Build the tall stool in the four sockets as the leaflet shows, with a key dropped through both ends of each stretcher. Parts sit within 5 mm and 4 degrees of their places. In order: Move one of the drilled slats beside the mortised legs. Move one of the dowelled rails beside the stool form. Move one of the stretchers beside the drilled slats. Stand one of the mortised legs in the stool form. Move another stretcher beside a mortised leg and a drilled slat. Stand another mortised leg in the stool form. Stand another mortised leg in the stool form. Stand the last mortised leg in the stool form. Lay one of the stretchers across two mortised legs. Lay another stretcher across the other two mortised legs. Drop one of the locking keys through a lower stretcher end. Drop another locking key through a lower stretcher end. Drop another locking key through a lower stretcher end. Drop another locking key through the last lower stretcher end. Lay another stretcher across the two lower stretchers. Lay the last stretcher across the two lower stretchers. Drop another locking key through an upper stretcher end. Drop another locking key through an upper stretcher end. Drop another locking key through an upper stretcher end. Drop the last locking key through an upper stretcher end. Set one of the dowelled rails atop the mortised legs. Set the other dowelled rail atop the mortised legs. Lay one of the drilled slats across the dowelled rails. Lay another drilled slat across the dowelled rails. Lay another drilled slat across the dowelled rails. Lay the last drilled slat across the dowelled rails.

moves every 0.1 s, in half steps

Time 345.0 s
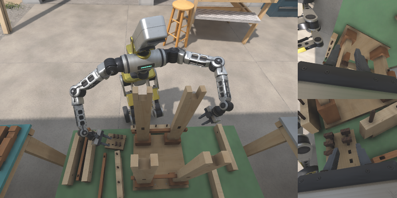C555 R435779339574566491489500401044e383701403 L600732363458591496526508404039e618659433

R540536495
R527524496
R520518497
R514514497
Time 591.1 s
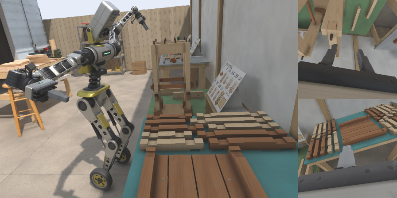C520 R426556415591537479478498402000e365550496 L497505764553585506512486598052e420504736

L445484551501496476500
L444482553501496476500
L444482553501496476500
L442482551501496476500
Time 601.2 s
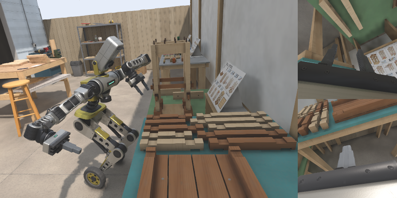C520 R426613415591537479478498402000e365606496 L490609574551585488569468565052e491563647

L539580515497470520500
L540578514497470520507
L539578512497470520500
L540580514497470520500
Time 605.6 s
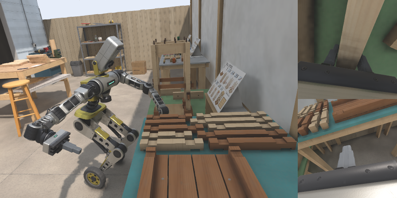C520 R426613415591537479478498402000e365606496 L521705584500600500506500600044e492622643

L502500501500500500460
L502500501500500500490
L502498501500500500490
L502490501500500500490
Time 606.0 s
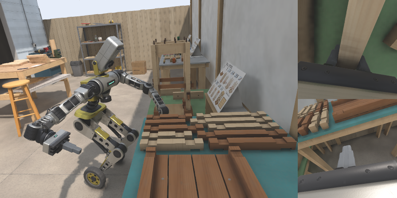C520 R426613415591537479478499402000e365606496 L521705584500600500506500600038e492622644

L502480501
L500466497
L500454497
L501462498
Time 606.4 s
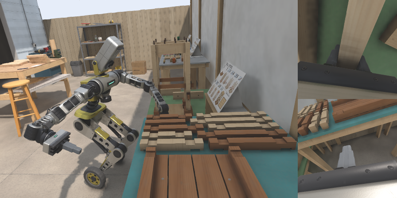C520 R426613415591537479478499402000e365606496 L521699584500600500506500600038e494619646

hold
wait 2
L500496500
L504490501501500498500
L516470499502494497500
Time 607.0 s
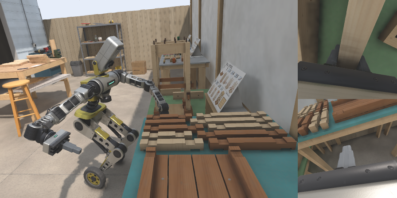C520 R426613415591537479478498402000e365606496 L521697584500600500506500600038e494617646

L530446498502488494500
L542422498505482491500
L548408500506480489500
L548404500505478486500
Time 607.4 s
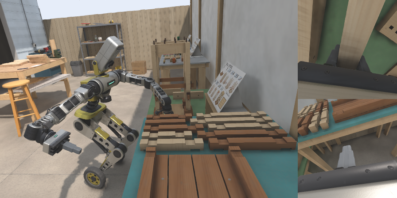C520 R426613415591537479478498402000e365606496 L529682584505600504494496600038e496609644

L547406501505478486500
L548406504504480488500
L546402503504482488500
L545402504505482486500
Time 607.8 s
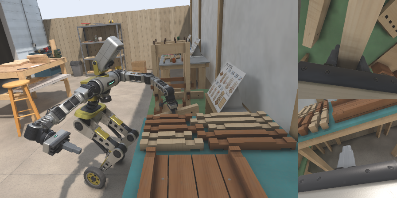C520 R426613415591537479478498402000e365606496 L539662585513599509478494597038e496599641

L541402506505480486500
L540402511504480485500
L540398514504482482500
L538396517504482482500
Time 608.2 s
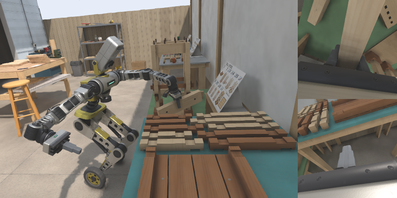C520 R426613415591537479478498402000e365606496 L548642587521597514463494593038e494589637

L535396520504482482500
L533396523502482481500
L530394526500482480500
L525394530500484480500
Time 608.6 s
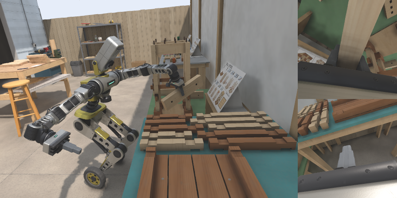C520 R426613415591537479478498402000e365606496 L555620592531593519450499587038e491579635

L521394532500486480500
L519398535498486480500
L516400538496486479500
L511402541496488479500
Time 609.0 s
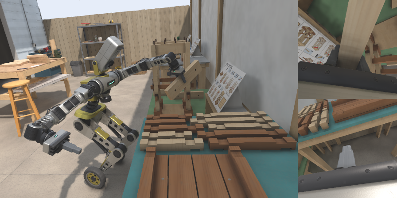C520 R426613415591537479478498402000e365606496 L559598599542588521442508581038e490569639

L507402543495490481500
L507402546495490481500
L504402546493490479500
L502404550493492479500
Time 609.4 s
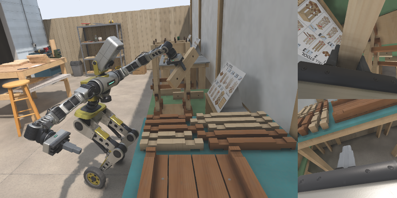C520 R426613415591537479478499402000e365606496 L561578609553582521438520575038e489559648

L499404553493494479500
L498406554490494480500
L497406553490494480500
L495406555490494480500
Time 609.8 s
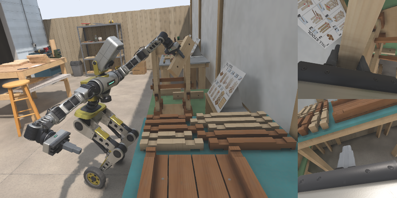C520 R426613415591537479478498402000e365606496 L561558620564575519438535571038e486550660

L494408556490494480500
L495410559489496481500
L497412559488496480500
L496410560488496480500
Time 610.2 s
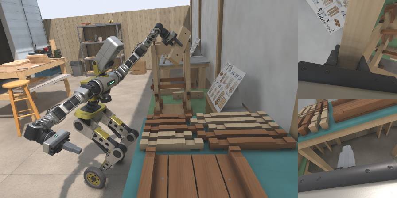C520 R426613415591537479478498402000e365606496 L560539633573567515442549565038e482544669

L495412562488496480500
L496414563488498480500
L498418564486498479500
L498422564485498481500
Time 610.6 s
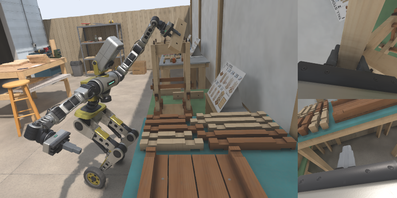C520 R426613415591537479478498402000e365606496 L560521646581557510448563558038e478540676

L500424568485498481500
L502428570483498479500
L504434574480498477500
L507440579478500476500
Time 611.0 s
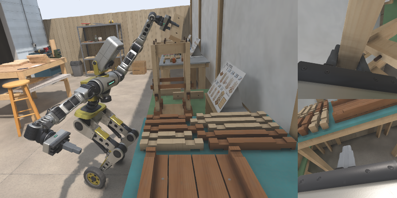C520 R426613415591537479478498402000e365606496 L560508660588547505456575549038e474538683

L509450583478500476500
L513466584477500474500
L516484581474500475500e496532580
L519502580474500475500
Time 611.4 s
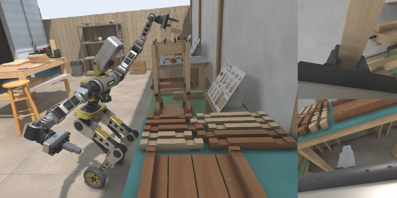C520 R426613415591537479478498402000e365606496 L563499680596529498473591532038e473543697

L515516575474502478500
L517534569478502480500
L517544566478502480500
L516554563478502480500
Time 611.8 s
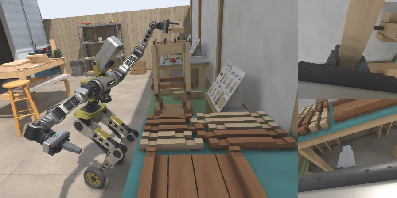C520 R426613415591537479478498402000e365606496 L567506695599512493489598515038e473557715

L513556561478502483500
L509552550483502486500
L509538535487502490500
L513522515
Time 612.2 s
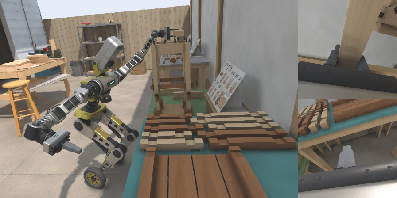C520 R426613415591537479478498402000e365606496 L570517707600501491499600501038e470571726

L517512501500500497500
L516506495
L511504499
hold
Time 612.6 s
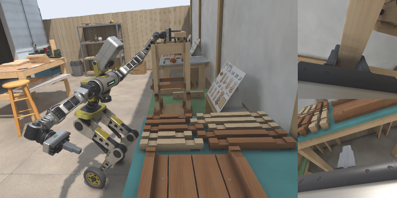C520 R426613415591537479478498402000e365606496 L573520707600500491500600500038e471572726

hold
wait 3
L497494498
hold
hold
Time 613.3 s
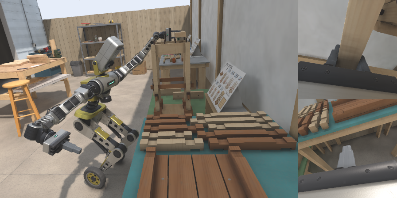C520 R426613415591537479478498402000e365606496 L573520707600500491500600500038e471572726

hold
L512498497
L526500495
L535502494
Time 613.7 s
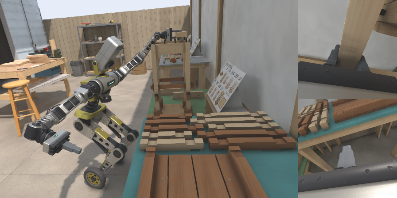C520 R426613415591537479478498402000e365606496 L576520706600500490500600500038e472571725

L535502497501498498500
L531500496
L527500498
L520498498
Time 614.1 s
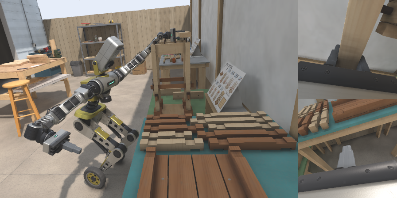C520 R426613415591537479478498402000e365606496 L583521706600500491500600500038e476569721

L514498498
L507498498
hold
hold
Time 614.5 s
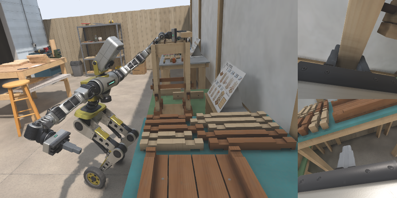C520 R426613415591537479478498402000e365606496 L585521705600500491500600500038e477569719

L497500500
L497506500e494500508
L497510500
L498508499
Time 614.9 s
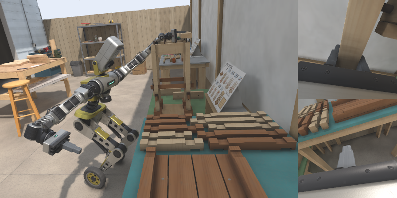C520 R426613415591537479478498402000e365606496 L585523705600500491500600500038e476569720

L500510500
L498510499
hold
hold
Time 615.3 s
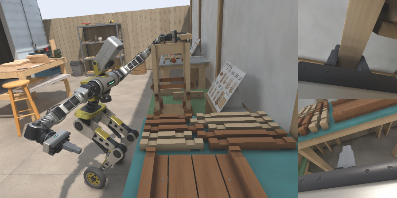C520 R426613415591537479478498402000e365606496 L585525705600500491500600500038e476571722

L498496499
hold
L498498499
L498512499
L500526500
L500526500
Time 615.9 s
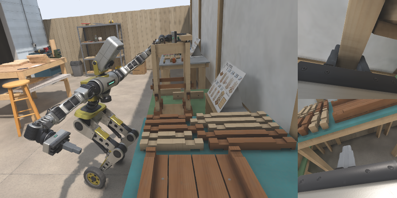C520 R426613415591537479478498402000e365606496 L585528705600500491500600500038e475573723

L500516500
L498510499
L498508499
hold
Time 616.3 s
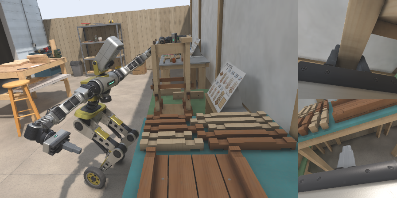C520 R426613415591537479478498402000e365606496 L585531705600500491500600500038e474575724

hold
L500498500500500500514
hold
hold
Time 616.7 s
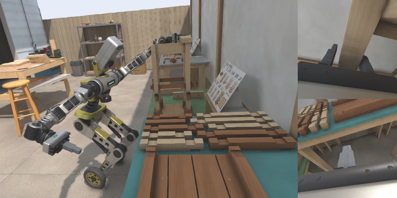C520 R426613415591537479478498402000e365606496 L585531705600500491500600500052e474574724

hold
L499504502
L489502501
L475502503
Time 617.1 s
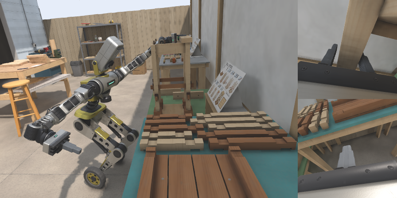C520 R426613415591537479478498402000e365606496 L584531705600500491500600500052e474575725

L456500504
L445500505
L438500505
L441500505
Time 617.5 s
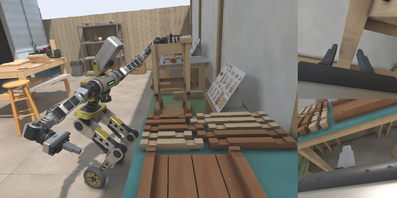C520 R426613415591537479478499402000e365606496 L573531706600500492500600500052e468580731

L464500505
L489500501
hold
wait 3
L502502501
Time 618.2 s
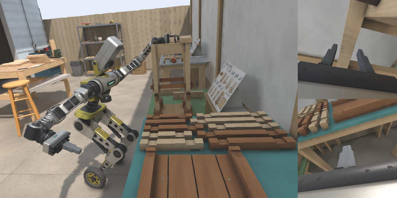C520 R426613415591537479478498402000e365606496 L568531707600500491500600500052e466581733

hold
L502502501
hold
hold
L498494496508500503500
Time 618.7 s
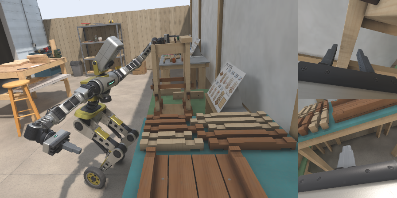C520 R426613415591537479478498402000e365606496 L569532707600500492500600501052e466581733

L495488491517500508500
L492480484524500511500
L494474482531500516500e513456477
L493470479532502517500
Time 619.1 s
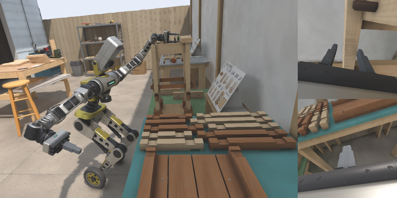C520 R426613415591537479478498402000e365606496 L567527704599512492490597520052e468575729

L493468479533504516500
L494472478533506516500
L496472476533506516500
L495472474533506516500
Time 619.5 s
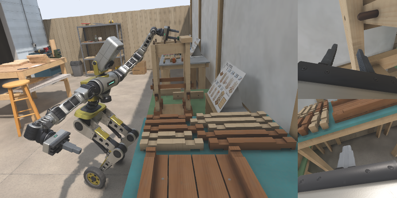C520 R426613415591537479478498402000e365606496 L566521699596525493480588544052e472565722

L496474472533506516500
L496478469532506517500
L496480469533506516500
L494484465532506515500
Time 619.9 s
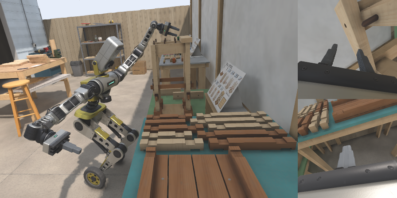C520 R426613415591537479478498402000e365606496 L565517693593537495474573563052e474554711

L494490462532506515500
L493492457533506516500
L493494454535506514500
L492500451535504514500
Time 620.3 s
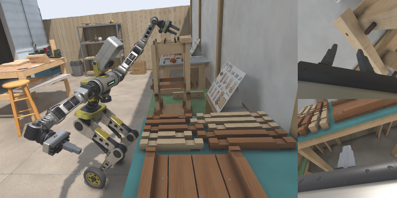C520 R426613415591537479478498402000e365606496 L564515682587549503470549581052e475546699

L492506448535504514500
L491508443533504513500
L491512440534504511500
L491518437536502513500
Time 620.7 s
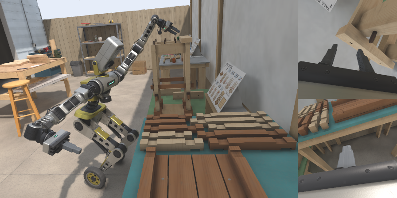C520 R426613415591537479478498402000e365606496 L562517670582555514469524592052e476541688

L489524433536502513500
L488528427534502511500
L487532429533500510500
L489530436528500509500
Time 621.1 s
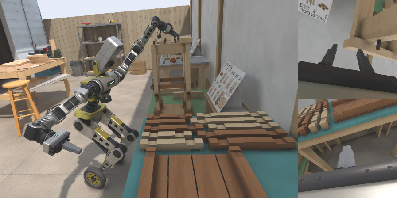C520 R426613415591537479478498402000e365606496 L559523655578557528468497595052e477540678

L491524450522500507500
L492512474
L499504492504500501500
hold
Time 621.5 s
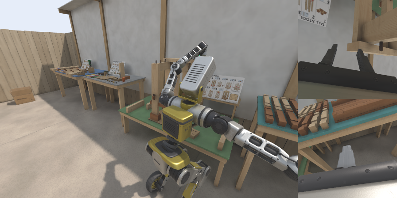C522 R743619341567537564569498428000e641612335 L620531581515556582404489526052e556546527

hold
hold
B500500493
B500500479
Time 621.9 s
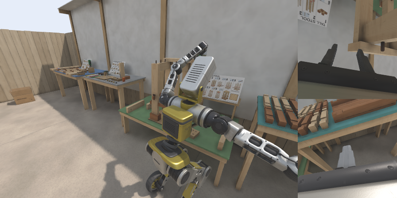C522 R741618339568537563568498427000e640612335 L622531581517556581404489527052e557546527

R500500498 L500500498 B500500464
R498500496 L502500496500502500500 B500500451
B500500441
R498502498 B500500433
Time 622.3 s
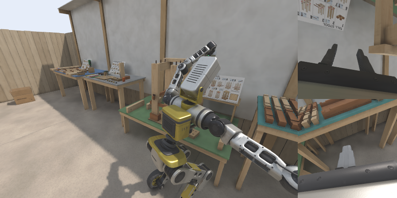C522 R724618311577537552556498417000e626612324 L644531568530556577410489542052e570546526

L502498498 B500500428
R500500498 B500500426
B500500428
B500500433
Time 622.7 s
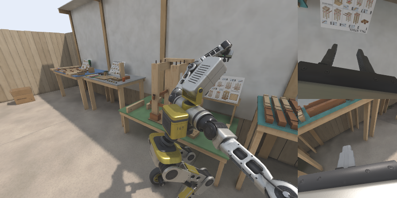C522 R694619276587537534537499407000e601611310 L672531545546556569421489561052e590546519

B500500441
B500500451
R502500502 L500500502 B500500464
B500500478
